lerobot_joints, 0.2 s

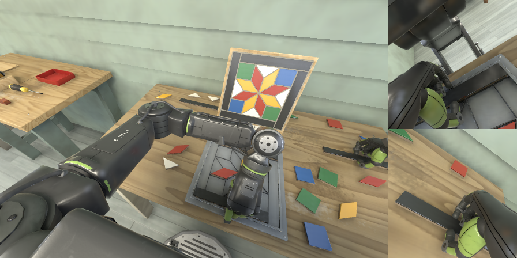R joints 102 66 -121 78 96 -34 16, 570 -449 2, 1 12 -99, 100 -5 1, 12, tips 17 28 106, 18 65 108, 7 43 69, -10 40 61, -21 40 55. L joints 76 5 -87 99 113 -98 -82, 254 -27 11, 1 13 -99, 100 -1 1, 16, tips 17 -25 107, 17 -68 108, 6 -43 74, -10 -41 65, -22 -39 58. Torso joints 348. Base. Camera 98 23 476, 64 23 -73, 33 -94 0
{"right_j1.pos": 101.9, "right_j2.pos": 66.5, "right_j3.pos": -120.9, "right_j4.pos": 78.1, "right_j5.pos": 96.1, "right_j6.pos": -33.6, "right_j7.pos": 15.8, "right_grip.pos": 12, "right_thumb_x.pos": 17.3, "right_thumb_y.pos": 27.5, "right_thumb_z.pos": 106.5, "right_index_x.pos": 17.6, "right_index_y.pos": 64.9, "right_index_z.pos": 107.8, "right_middle_x.pos": 6.7, "right_middle_y.pos": 43.2, "right_middle_z.pos": 69.1, "right_ring_x.pos": -9.7, "right_ring_y.pos": 40.1, "right_ring_z.pos": 61.1, "right_little_x.pos": -20.9, "right_little_y.pos": 39.7, "right_little_z.pos": 55.2, "left_j1.pos": 75.8, "left_j2.pos": 5.2, "left_j3.pos": -86.8, "left_j4.pos": 98.5, "left_j5.pos": 113.5, "left_j6.pos": -97.7, "left_j7.pos": -81.8, "left_grip.pos": 16, "left_thumb_x.pos": 17.0, "left_thumb_y.pos": -25.1, "left_thumb_z.pos": 106.6, "left_index_x.pos": 17.4, "left_index_y.pos": -68.2, "left_index_z.pos": 108.1, "left_middle_x.pos": 6.3, "left_middle_y.pos": -43.1, "left_middle_z.pos": 74.0, "left_ring_x.pos": -10.2, "left_ring_y.pos": -40.5, "left_ring_z.pos": 64.9, "left_little_x.pos": -21.8, "left_little_y.pos": -39.5, "left_little_z.pos": 58.3, "t1.pos": 347.7, "forward.pos": 0.0, "left.pos": 0.0, "turn_left.pos": 0.0}

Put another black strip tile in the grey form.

{"right_j1.pos": 103.4, "right_j2.pos": 67.1, "right_j3.pos": -120.3, "right_j4.pos": 79.0, "right_j5.pos": 95.6, "right_j6.pos": -35.4, "right_j7.pos": 16.2, "right_grip.pos": 0, "right_thumb_x.pos": 17.2, "right_thumb_y.pos": 32.4, "right_thumb_z.pos": 103.9, "right_index_x.pos": 18.8, "right_index_y.pos": 57.5, "right_index_z.pos": 105.3, "right_middle_x.pos": 6.7, "right_middle_y.pos": 43.2, "right_middle_z.pos": 66.2, "right_ring_x.pos": -9.7, "right_ring_y.pos": 40.1, "right_ring_z.pos": 58.1, "right_little_x.pos": -20.9, "right_little_y.pos": 39.7, "right_little_z.pos": 53.2, "left_j1.pos": 75.8, "left_j2.pos": 5.4, "left_j3.pos": -86.8, "left_j4.pos": 99.5, "left_j5.pos": 113.5, "left_j6.pos": -97.4, "left_j7.pos": -81.1, "left_grip.pos": 16, "left_thumb_x.pos": 17.2, "left_thumb_y.pos": -25.1, "left_thumb_z.pos": 106.5, "left_index_x.pos": 17.4, "left_index_y.pos": -68.3, "left_index_z.pos": 108.1, "left_middle_x.pos": 6.3, "left_middle_y.pos": -43.1, "left_middle_z.pos": 74.2, "left_ring_x.pos": -10.2, "left_ring_y.pos": -40.6, "left_ring_z.pos": 66.4, "left_little_x.pos": -20.9, "left_little_y.pos": -39.6, "left_little_z.pos": 59.1, "t1.pos": 347.7, "forward.pos": 0.0, "left.pos": 0.0, "turn_left.pos": 0.0}
